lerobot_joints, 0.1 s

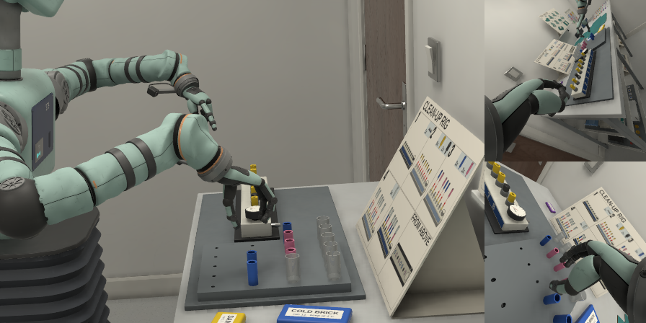R joints 40 74 -22 109 93 -74 36, 530 -312 111, 7 3 -100, 92 38 7, 37, tips 13 14 104, 20 64 105, 5 64 105. L joints 9 89 4 122 122 -53 -8, 428 287 145, 17 -20 -97, -62 74 -26, 0, tips 28 -65 80, 24 -92 102, 5 -34 53. Torso joints 237. Base. Camera 549 -1659 576, -2 97 -26, 100 0 -7
{"right_j1.pos": 40.4, "right_j2.pos": 74.4, "right_j3.pos": -21.6, "right_j4.pos": 108.8, "right_j5.pos": 92.6, "right_j6.pos": -74.1, "right_j7.pos": 36.5, "right_grip.pos": 46, "right_thumb_x.pos": 13.0, "right_thumb_y.pos": 14.5, "right_thumb_z.pos": 104.2, "right_index_x.pos": 20.3, "right_index_y.pos": 64.2, "right_index_z.pos": 105.3, "right_middle_x.pos": 5.2, "right_middle_y.pos": 64.3, "right_middle_z.pos": 104.8, "left_j1.pos": 9.2, "left_j2.pos": 88.6, "left_j3.pos": 3.8, "left_j4.pos": 121.9, "left_j5.pos": 122.4, "left_j6.pos": -52.8, "left_j7.pos": -7.9, "left_grip.pos": 0, "left_thumb_x.pos": 27.7, "left_thumb_y.pos": -65.5, "left_thumb_z.pos": 79.6, "left_index_x.pos": 24.2, "left_index_y.pos": -92.2, "left_index_z.pos": 102.1, "left_middle_x.pos": 4.5, "left_middle_y.pos": -33.6, "left_middle_z.pos": 53.5, "t1.pos": 237.2, "forward.pos": 0.0, "left.pos": 0.0, "turn_left.pos": 0.0}

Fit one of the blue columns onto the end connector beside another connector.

{"right_j1.pos": 37.0, "right_j2.pos": 76.8, "right_j3.pos": -19.5, "right_j4.pos": 106.4, "right_j5.pos": 93.9, "right_j6.pos": -71.6, "right_j7.pos": 32.9, "right_grip.pos": 47, "right_thumb_x.pos": 13.3, "right_thumb_y.pos": 14.3, "right_thumb_z.pos": 104.1, "right_index_x.pos": 20.0, "right_index_y.pos": 64.3, "right_index_z.pos": 105.2, "right_middle_x.pos": 5.2, "right_middle_y.pos": 64.4, "right_middle_z.pos": 104.8, "left_j1.pos": 9.3, "left_j2.pos": 88.6, "left_j3.pos": 3.6, "left_j4.pos": 121.9, "left_j5.pos": 122.3, "left_j6.pos": -52.9, "left_j7.pos": -7.9, "left_grip.pos": 0, "left_thumb_x.pos": 27.8, "left_thumb_y.pos": -66.4, "left_thumb_z.pos": 79.3, "left_index_x.pos": 24.4, "left_index_y.pos": -92.1, "left_index_z.pos": 102.0, "left_middle_x.pos": 4.5, "left_middle_y.pos": -34.1, "left_middle_z.pos": 53.2, "t1.pos": 237.2, "forward.pos": 0.0, "left.pos": 0.0, "turn_left.pos": 0.0}
